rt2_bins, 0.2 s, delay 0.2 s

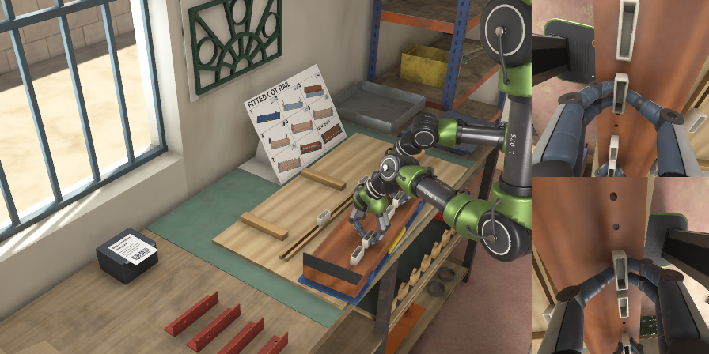R 402 -106 97, -10 0 -99, -99 -12 10, 10, tips 0 -14 144, 12 14 146, -12 13 146. L 381 108 97, -5 -1 -100, 99 10 -5, 10, tips 0 14 144, 12 -14 146, -12 -14 146. Base. Camera -137 1187 1033, 53 -66 -54, -79 -62 -2

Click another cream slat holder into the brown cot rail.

0 127 129 124 128 128 128 255 128 128 128 128 128 128 128 128 128 127 128 124 128 128 128 255 128 128 128 128 128 128 128 128 128 128 128 128
